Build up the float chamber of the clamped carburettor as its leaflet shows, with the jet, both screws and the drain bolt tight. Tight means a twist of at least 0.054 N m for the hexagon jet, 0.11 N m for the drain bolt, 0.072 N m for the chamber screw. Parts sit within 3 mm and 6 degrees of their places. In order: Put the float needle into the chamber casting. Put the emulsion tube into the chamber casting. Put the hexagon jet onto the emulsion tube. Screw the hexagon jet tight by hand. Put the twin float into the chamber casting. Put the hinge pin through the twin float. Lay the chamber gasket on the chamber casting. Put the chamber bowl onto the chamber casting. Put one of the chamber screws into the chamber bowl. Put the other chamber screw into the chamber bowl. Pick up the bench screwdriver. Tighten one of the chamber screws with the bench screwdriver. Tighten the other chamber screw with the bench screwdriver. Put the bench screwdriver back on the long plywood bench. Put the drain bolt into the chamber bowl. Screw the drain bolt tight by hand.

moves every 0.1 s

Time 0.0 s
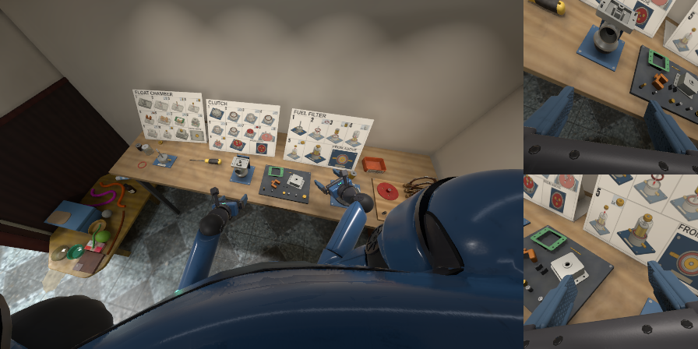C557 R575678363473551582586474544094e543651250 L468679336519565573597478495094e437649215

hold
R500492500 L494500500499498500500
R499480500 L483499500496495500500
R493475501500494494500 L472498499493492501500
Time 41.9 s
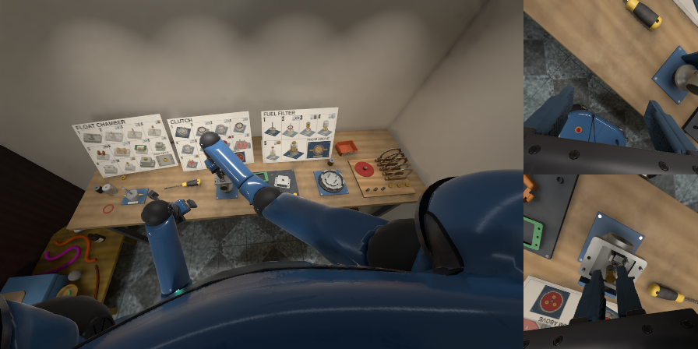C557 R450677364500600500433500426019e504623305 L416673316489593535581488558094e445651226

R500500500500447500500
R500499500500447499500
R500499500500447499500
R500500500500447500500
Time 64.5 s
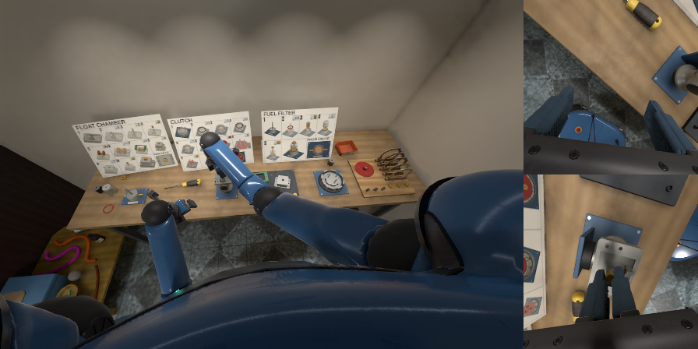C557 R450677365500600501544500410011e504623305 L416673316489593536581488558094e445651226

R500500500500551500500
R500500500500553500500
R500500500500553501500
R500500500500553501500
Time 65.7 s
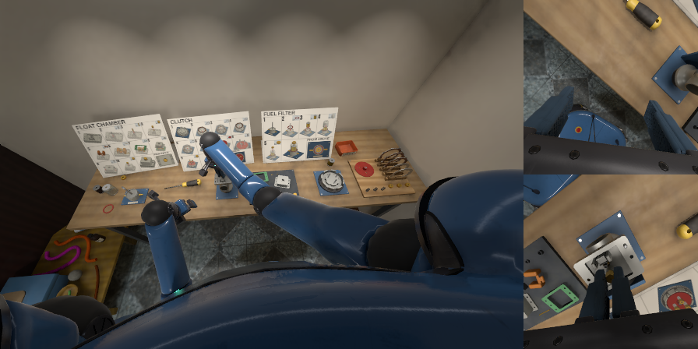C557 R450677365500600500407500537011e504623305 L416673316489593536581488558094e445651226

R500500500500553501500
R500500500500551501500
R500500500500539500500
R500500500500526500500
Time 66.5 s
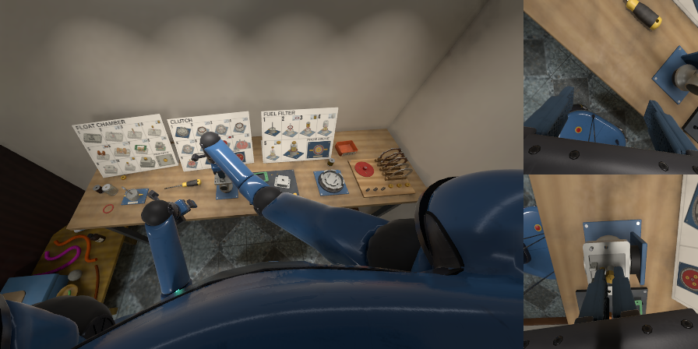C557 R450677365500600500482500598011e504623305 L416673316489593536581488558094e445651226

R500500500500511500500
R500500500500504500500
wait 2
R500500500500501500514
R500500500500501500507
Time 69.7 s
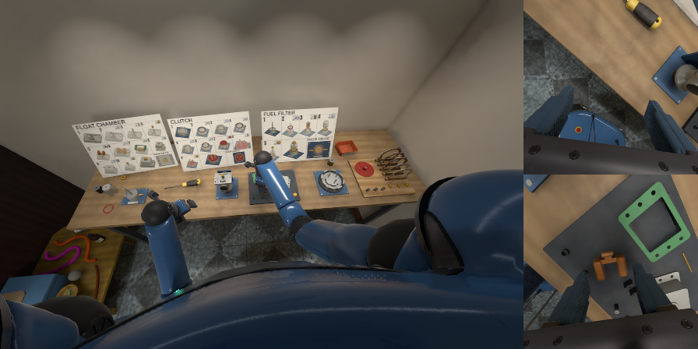C557 R501700360503600499536500593058e533644288 L416673316489593535581488558094e445651226

R500504500500499500497
R501507500
R501505500
hold
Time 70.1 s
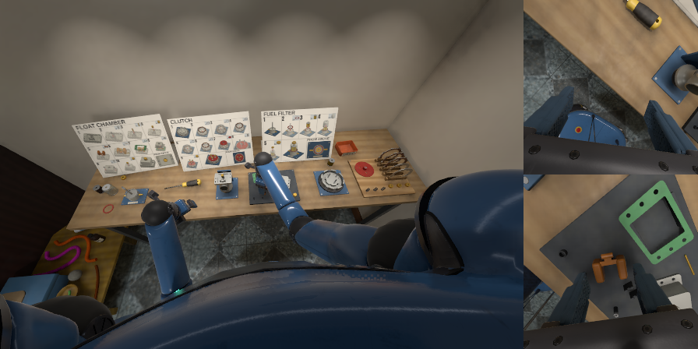C557 R501702360503600499535500594055e533644288 L416673316489593535581488558094e445651226

hold
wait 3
R500506499
R500512499
R500514500
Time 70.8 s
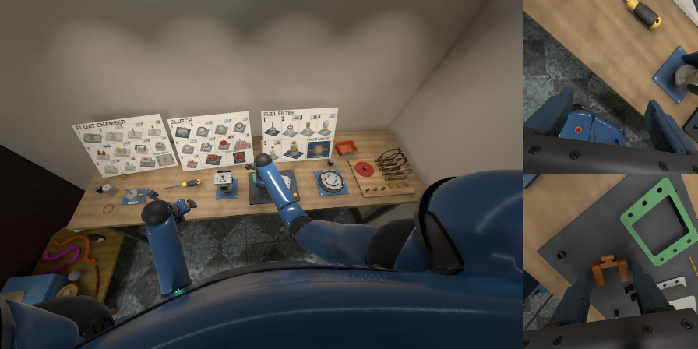C557 R501705360503600499535500594055e533644288 L416673316489593536581488558094e445651226

R500511500
R500506500
hold
hold
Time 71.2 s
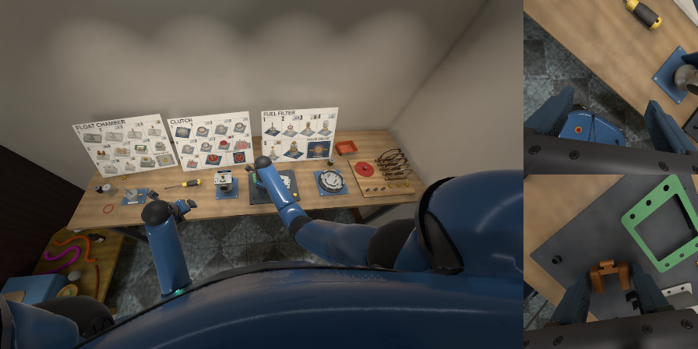C557 R501708360503600499535500594055e533644288 L416673316489593536581488558094e445651226

R500500500500500500460
R500500500500500500460
R500499500500500500460
hold
R501500500500500500460
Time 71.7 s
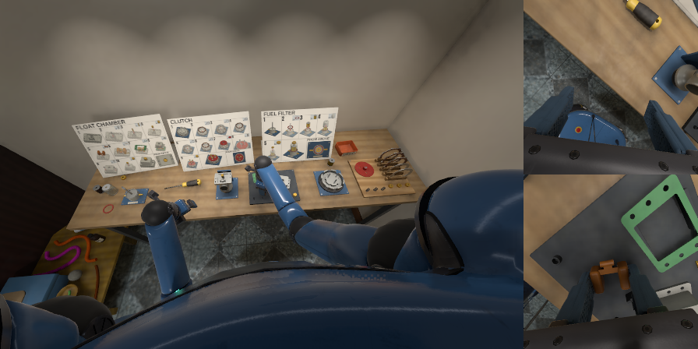C557 R501708360503600499535500594046e533644288 L416673316489593535581488558094e445651225

R501500500500500500490
R500500500500500500490
R500500500500500500490
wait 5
R497490500500494500500
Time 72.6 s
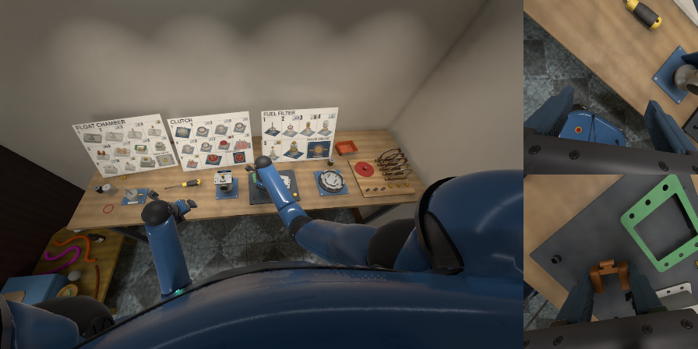C557 R501708360503600499534500594046e533644288 L416673316489593535581488558094e445651226

R494479500500487500500
R488472501500478500500
R482469501500471500500
R475468502500467500500
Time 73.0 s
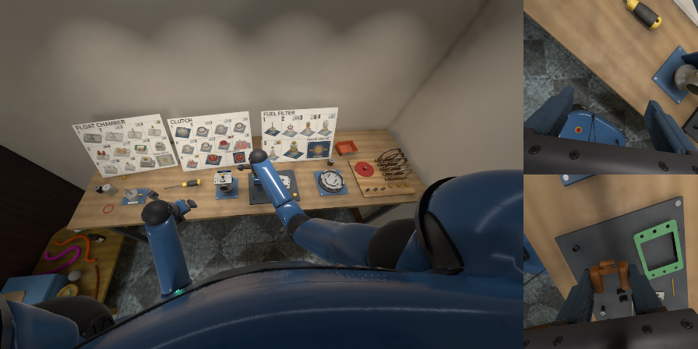C557 R495695361503600501498499600046e531643289 L416673316489593535581488558094e445651226

R470468502500465500500
R466468503500465500500
R463468503500466500500
R461469503500466500500
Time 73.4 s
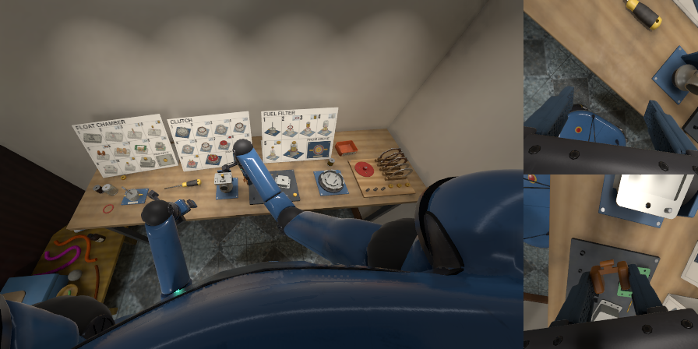C557 R480681362503600503447499585046e523639294 L416673316489593535581488558094e445651225

R460471503500465500500
R460475503500465500500
R461479503500465500500
R465484503500466500500
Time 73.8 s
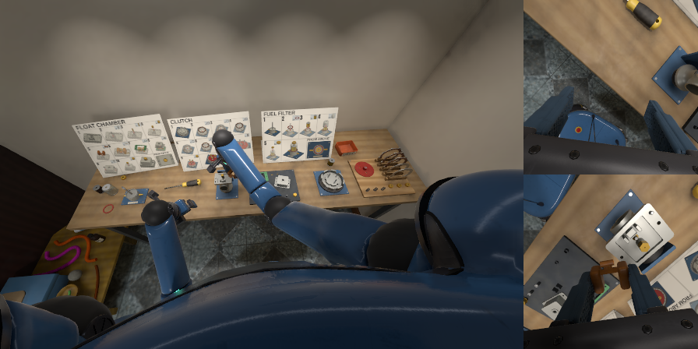C557 R462671364502600503411500546046e512631301 L416673316489593535581488558094e445651226

R469490503500466500500
R474498502500467500500
R479504501500470500500
R486510501500478501500
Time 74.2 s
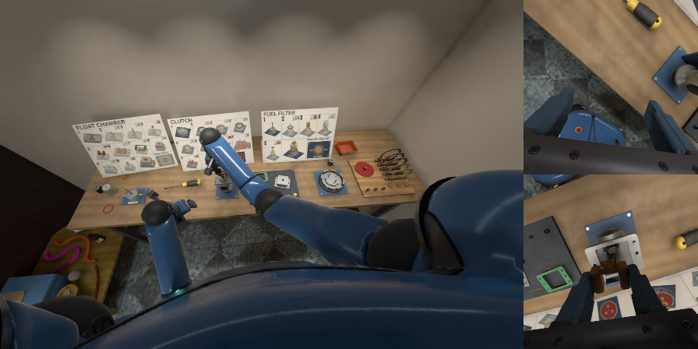C557 R452671365500600504400500501046e505625304 L416673316489593535581488558094e445651225

R492512500500487501500
R497509500500494500500
hold
hold
hold
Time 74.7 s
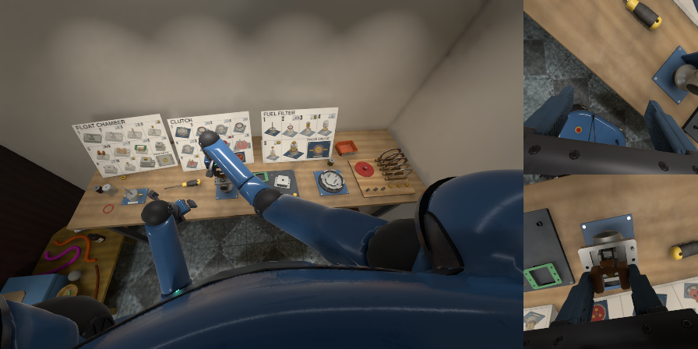C557 R450674365500600503400500492046e504624304 L416673316489593535581488558094e445651226

hold
R500502500
R500504500
R500504500
R500504500
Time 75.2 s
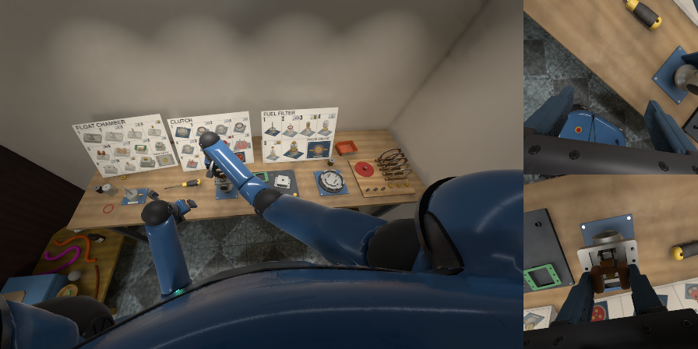C557 R450675365500600504400500492046e504624304 L416673316489593535581488558094e445651225

R500505500
R500505500
R500504500
R500504499
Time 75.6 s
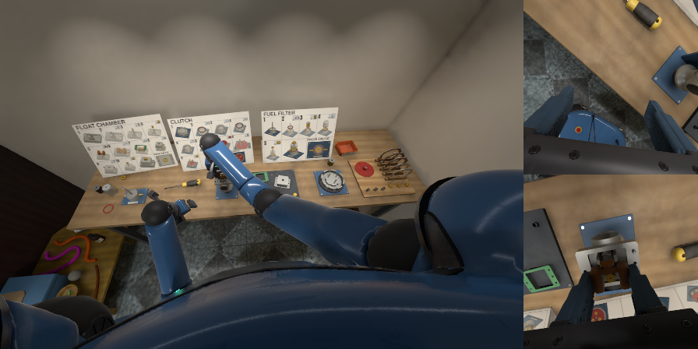C557 R450678365500600503400500492046e504624304 L416673316489593535581488558094e445651226

R500505499
R500505500
R500504500
R500503500
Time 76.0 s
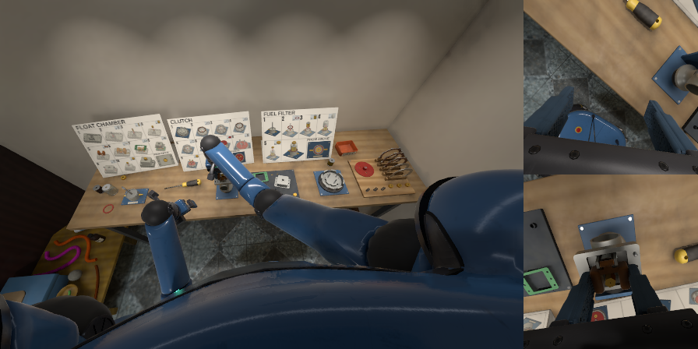C557 R450680365500600503400500492046e504624304 L416673316489593535581488558094e445651226

R501502500
hold
R500500500
hold
R500500500500500500514
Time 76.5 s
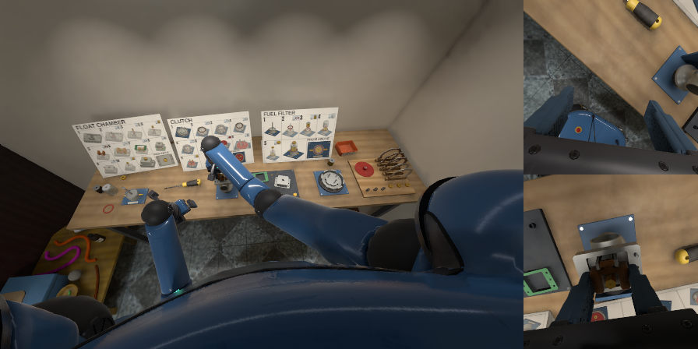C557 R450681365500600504400500492046e504624304 L416673316489593536581488558094e445651226

R500499500500500500509
hold
hold
hold
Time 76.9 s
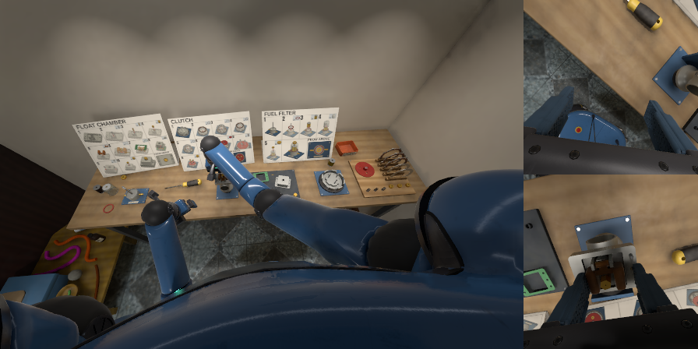C557 R450681365499600503400499492058e505624304 L417673316489593535581487558094e446651225

hold
hold
hold
hold
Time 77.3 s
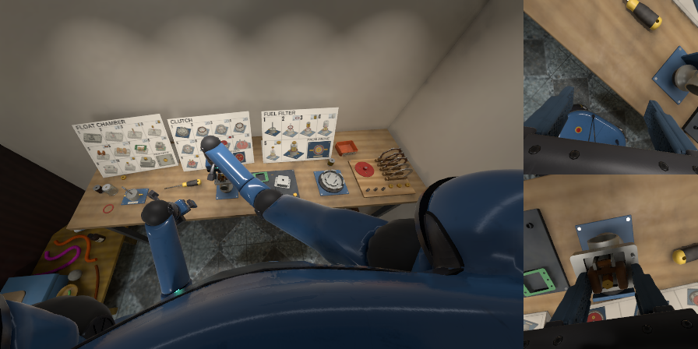C557 R450680365499600503400499492054e505624304 L417673316489593535581487558094e445651225

hold
R504500500
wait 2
R504488500
R506478501501504500500
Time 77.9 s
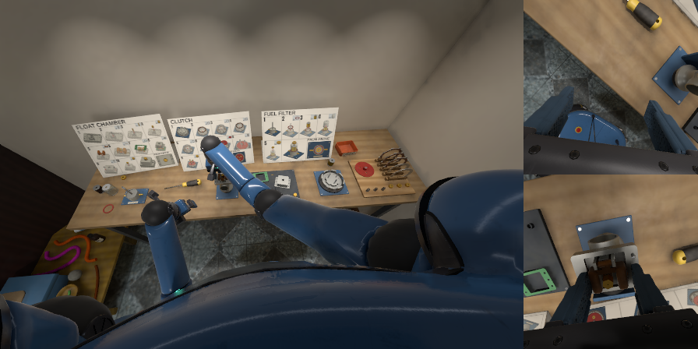C557 R450679364499600503400499492055e505624304 L417673316489593535581487558094e445651225

R514478505503514502500
R524487508505524505492
R533496513507528508500
R540504516508528510483
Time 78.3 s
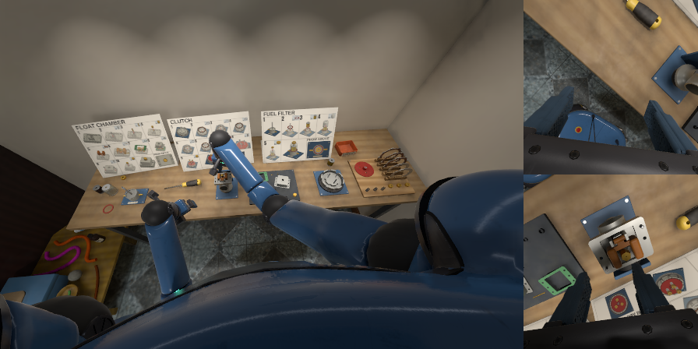C557 R459673368494599512403491522055e512631301 L416673316489593536581487558094e445651226

R544509517508527510500
R546512517507525509486
R546514516505523507500
R546515515502522505492
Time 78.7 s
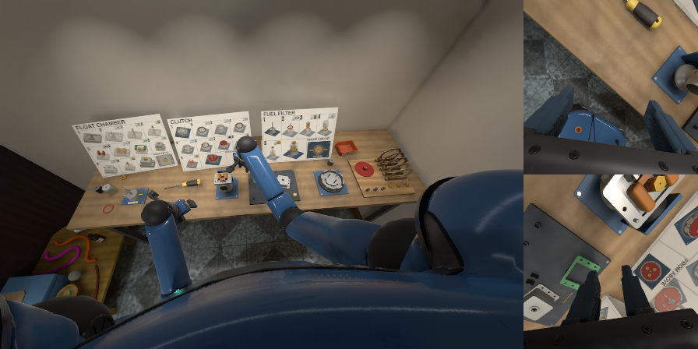C557 R479678376487596525421475555030e526640294 L416673316489593536581488558094e445651226

R546516514498521502500
R546518514495521501497
R546520513493521500500
R546521512491522499500
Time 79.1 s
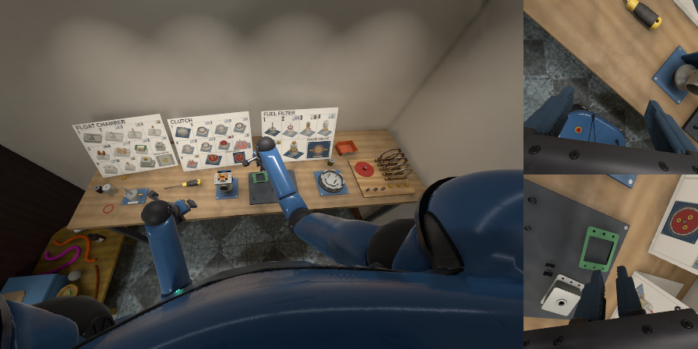C557 R500686382493597522443478579019e533641295 L416673316489593536581487558094e445651226

R545523511488523498500
R543524510487525498500
R537525508488525499500
R530526506491523499500
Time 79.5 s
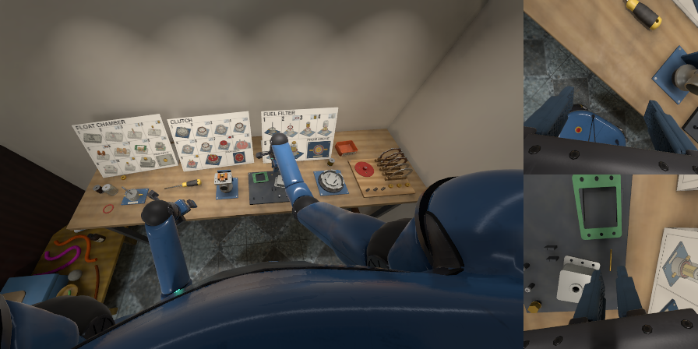C557 R518697386500600505476495597019e536636305 L416673316489593536581488558094e445651225

R520523504495517499500
R511517502498510500500
R504509501500505500500
hold
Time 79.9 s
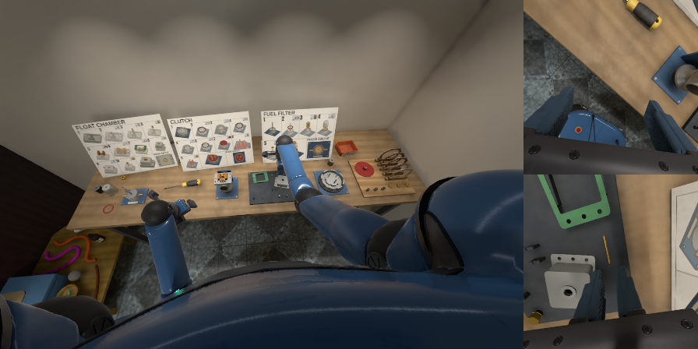C557 R524704387501600500494500600019e538633309 L416673316489593535581488558094e445651225

hold
hold
R499503499500499500494
R499505499500499501500
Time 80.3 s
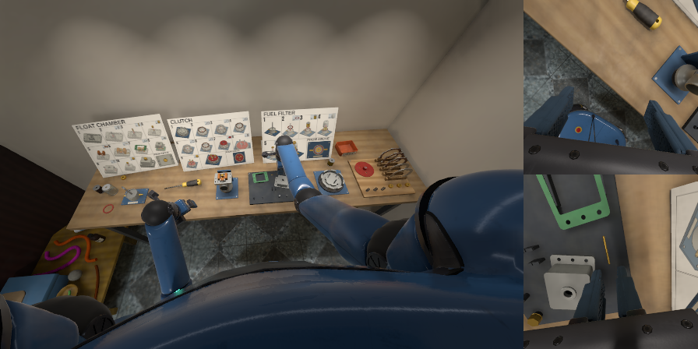C557 R524705387501600500494500600019e538633309 L416673316489593535581488558094e445651226

R499504500
R500501500
hold
hold
hold
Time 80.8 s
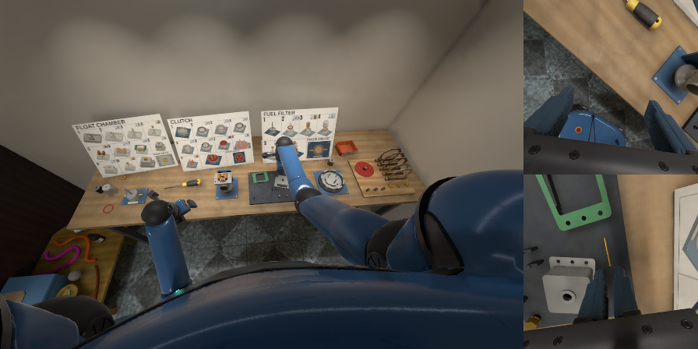C557 R524706387500600500494500600013e538633309 L416673316489593536581488558094e445651226

R500501500
R500503500
R500504500
R500505500
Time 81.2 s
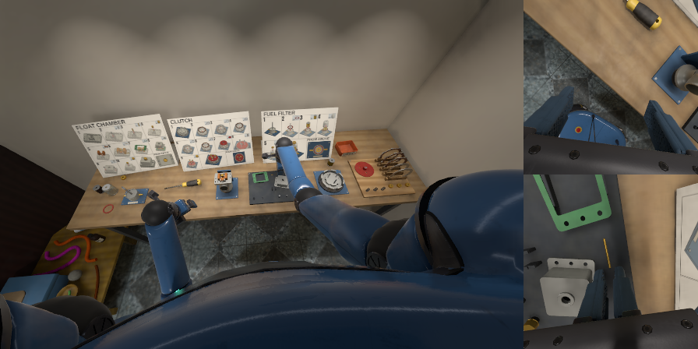C557 R524708387500600500494500600013e538633310 L416673316489593535581488558094e445651225

R500505500
R500504500
R500504500
R500504500
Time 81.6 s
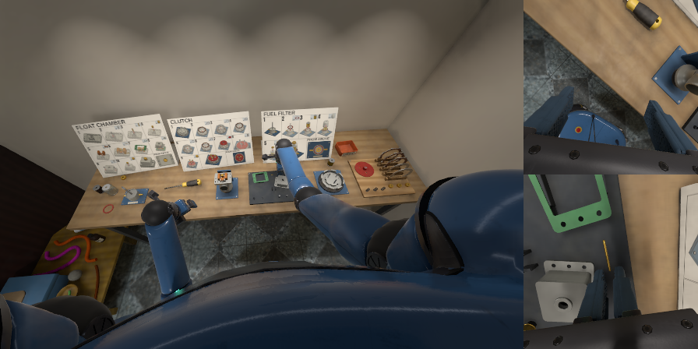C557 R524710387500600500494500600013e538633310 L416673316489593535581488558094e445651226

R500503500
R500502500
hold
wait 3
R500501500
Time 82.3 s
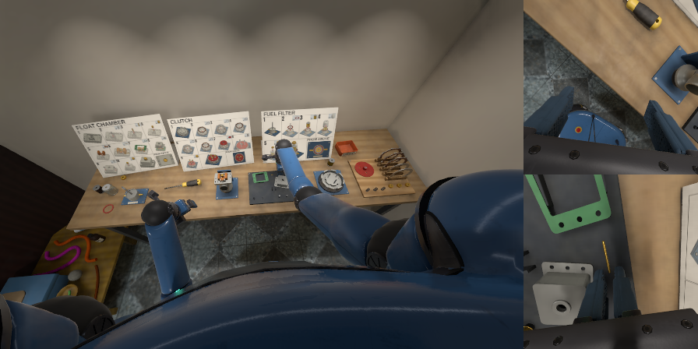C557 R524710387500600500494500600013e538632311 L416673316489593535581488558094e445651226

R500502500
R500502500500501500500
hold
R500503500
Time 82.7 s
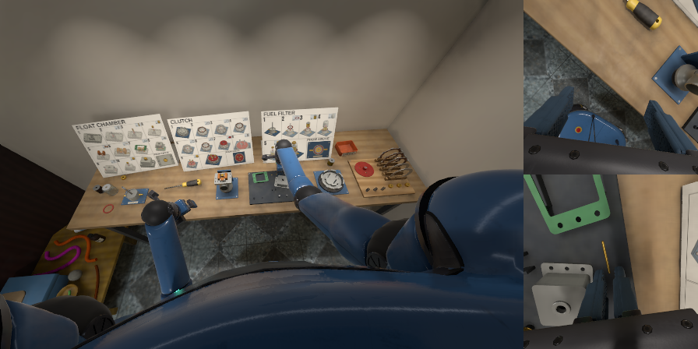C557 R524711387500600500495500600013e538632311 L416673316489593536581487558094e445651226

hold
R500500500
hold
hold
hold
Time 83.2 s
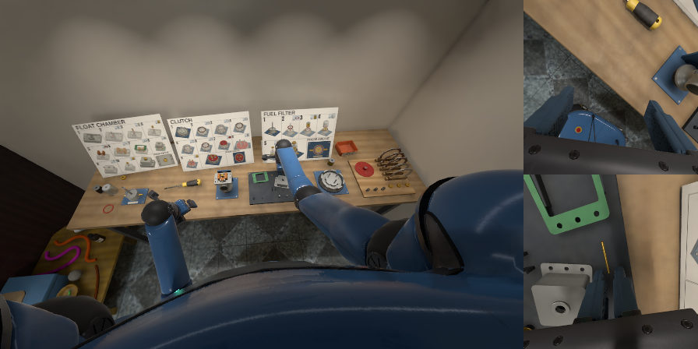C557 R524711387500600500495500600013e538632311 L416673316489593535581488558094e445651225

hold
hold
R500500499500500500487
hold
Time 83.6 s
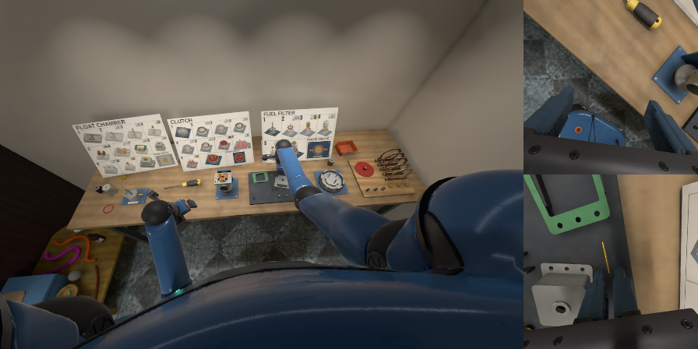C557 R524711387500600500495500600013e538632311 L416673316489593536581488558094e445651226

hold
hold
hold
hold
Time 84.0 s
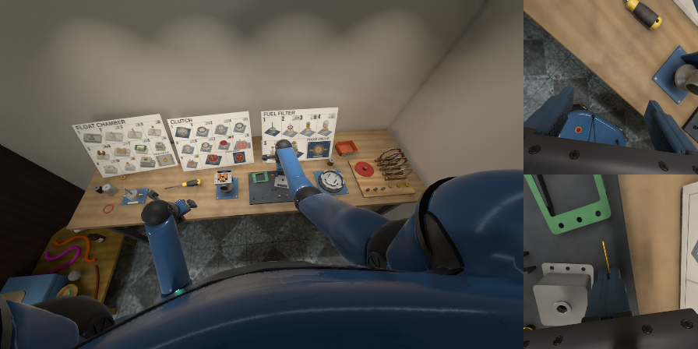C557 R524711387500600500495500600002e538632311 L416673316489593536581488558094e445651226

hold
hold
R497489499
R494476497
R486466493
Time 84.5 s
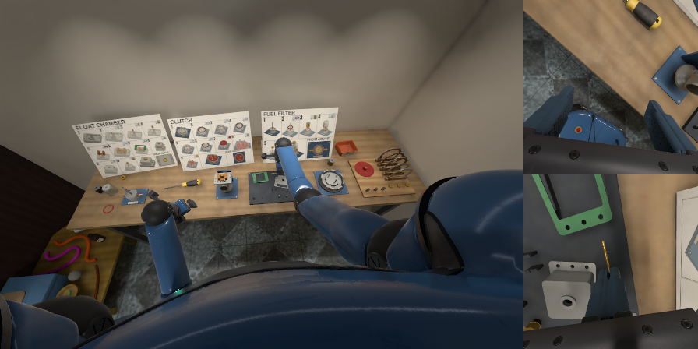C557 R522706386500600501495499600002e537634308 L416673316489593535581488558094e445651225

R477463488499499500500
R468463485
R462467482
R459472480
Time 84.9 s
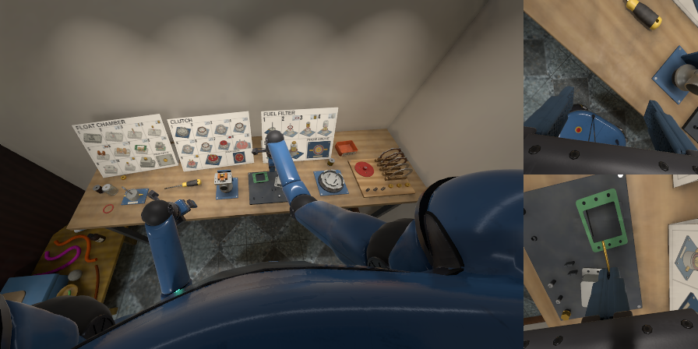C557 R510690381500600500494500600002e533636304 L416673316489593535581488558094e445651226

R457475479
R456478478500499500500
R455481478
R455484477
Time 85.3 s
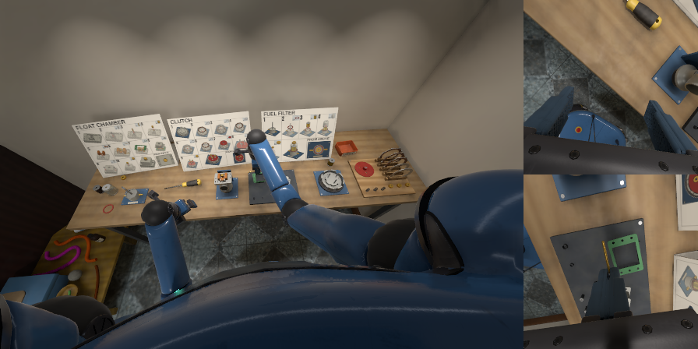C557 R490680371500600501493499600002e525636300 L416673316489593535581488558094e445651226

R454486478
R456492479
R460497481499499500500
R472505486
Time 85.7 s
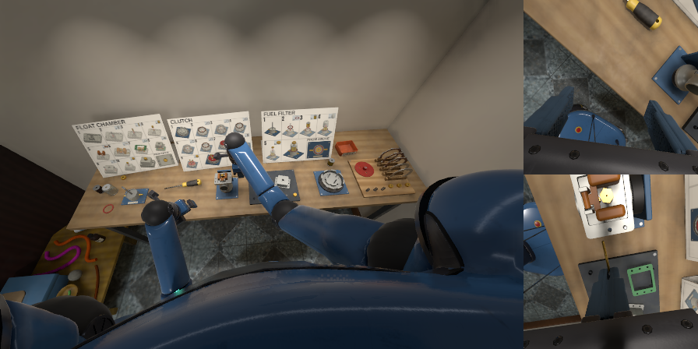C557 R471677362501600500492500600002e517634299 L416673316489593535581488558094e445651226

R485510492
R494508497
R499503499
hold
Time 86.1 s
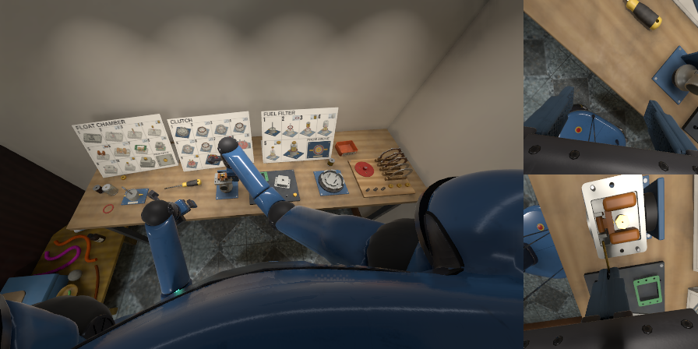C557 R467680360501600500492500600002e515634298 L416673316489593535581488558094e445651226

hold
R499499500
R498499500
hold
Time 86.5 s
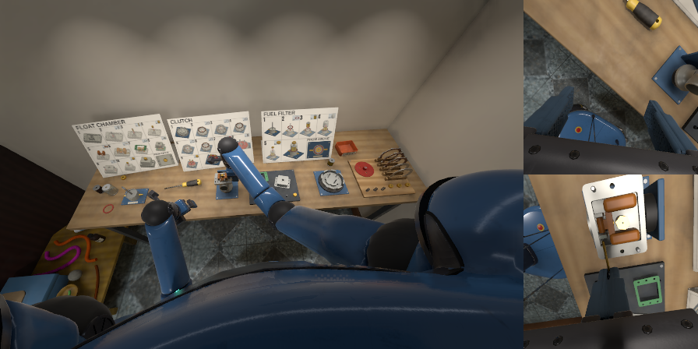C557 R467680360500600500492500600002e515634298 L416673316489593536581488558094e445651226

R499500500
hold
hold
hold
R498499500
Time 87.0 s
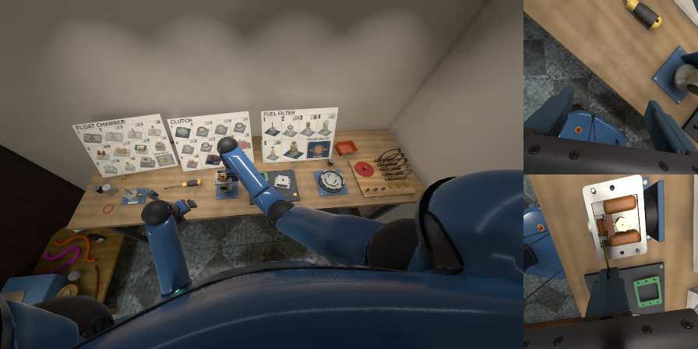C557 R466680360500600500492500600002e515634298 L416673316489593535581488558094e445651226

R496499500
R494500500
R494500499
R495500499
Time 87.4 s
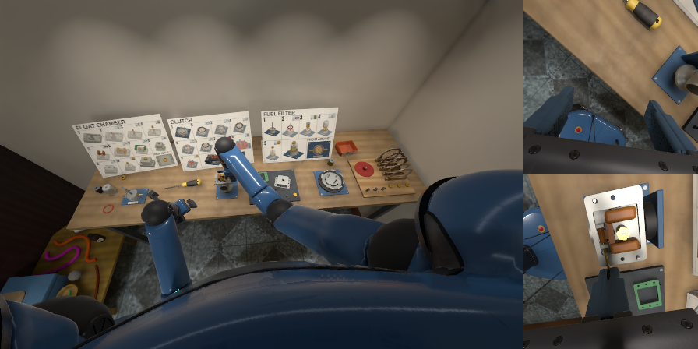C557 R464680360500600500492500600002e514633298 L416673316489593535581488558094e445651225

R495500499
R494499499
R494499499
R495500500500500501500
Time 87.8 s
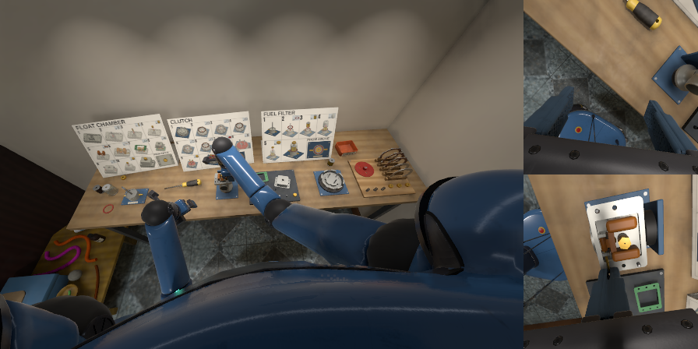C557 R461680360500600500492500600002e512632299 L416673316489593535581488558094e445651225

R495500500
hold
hold
hold
R500500499501500500514
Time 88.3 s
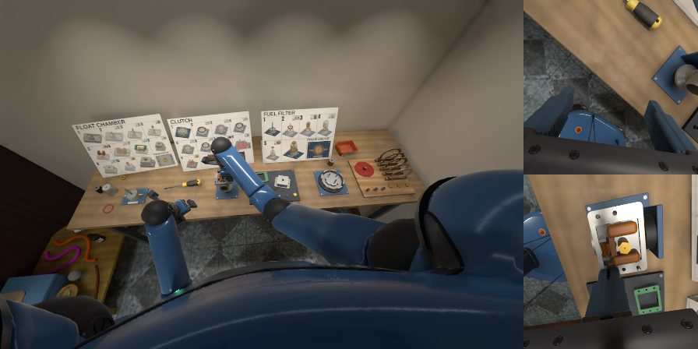C557 R460680360500600500492500600002e512632299 L416673316489593535581488558094e445651226

R500500499500500500511
hold
hold
R503500500
